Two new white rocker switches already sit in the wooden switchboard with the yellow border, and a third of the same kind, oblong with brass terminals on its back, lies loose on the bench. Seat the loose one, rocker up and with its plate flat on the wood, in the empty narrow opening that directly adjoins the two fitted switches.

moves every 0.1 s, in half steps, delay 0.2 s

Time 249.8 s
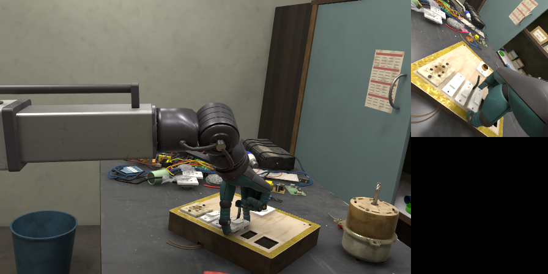C513 R527581434505600496563500578032t515510622i515582623m507533573r492530566l482531558e486533408

R500450502t500498500m500503509r499501506l500501509
R500426502m499502508r499502505l500501505
R500416502i500501500m499501506r500501503l500501504
R500424502t500501500m500501504r500501503
R502444502m500501502l500501502
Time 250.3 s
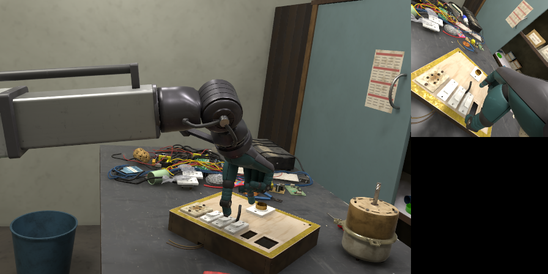C513 R527569434505600496563500577044t515504622i515589622m506535583r492531573l482531566e486525408

R502468500l500501502
Rr500500502l500501502
R500500502
Rl500500502
Rl500500502
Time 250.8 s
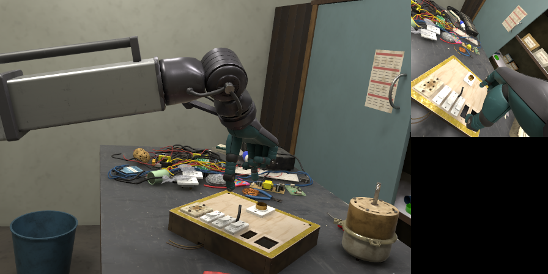C513 R528559434505600496563500578043t515505622i515589622m506536586r492532577l482532568e486514408

hold
hold
hold
hold
hold
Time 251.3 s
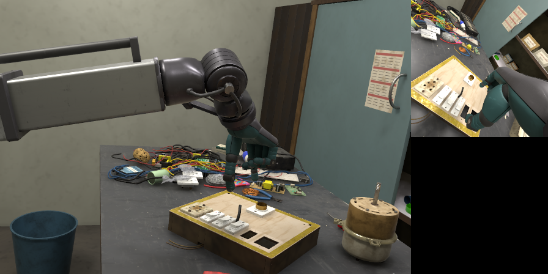C513 R527559434505600496563500578043t515505622i515589622m506536586r492532578l482532570e486514408

hold
hold
hold
hold
hold
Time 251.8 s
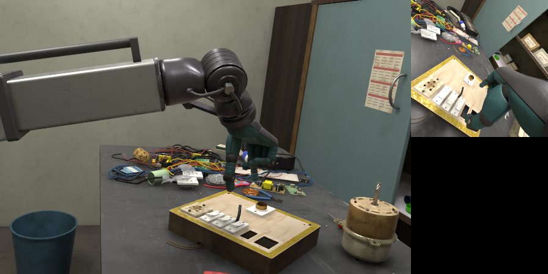C513 R527559434505600496563500578043t515505622i515589622m506536586r492532578l482532570e486514408

done
